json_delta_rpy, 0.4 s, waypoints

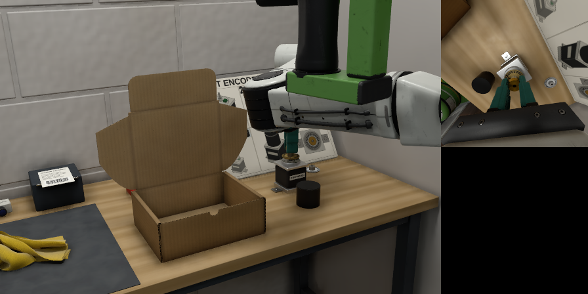R 915 -256 116, 0 0 -100, 81 -59 0, 23. Base. Camera 115 570 489, 76 -57 -31, -61 -79 -4

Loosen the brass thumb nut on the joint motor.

{"arm": {"position": {"x": -0.1, "y": 1.3, "z": -1.4}, "rotation": {"roll": 0.0, "pitch": 0.0, "yaw": 30.9}, "grip": 0.35}}
